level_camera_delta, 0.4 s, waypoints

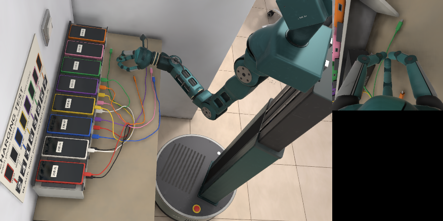R -9 1187 885, -83 54 14, 53 84 -9, 5, tips 0 -11 153, 9 5 152, -10 6 153. Base. Camera 1228, 15 87 47, 99 -17 0

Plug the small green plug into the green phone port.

R476502501500500500500i501500501m500500501 B500500500
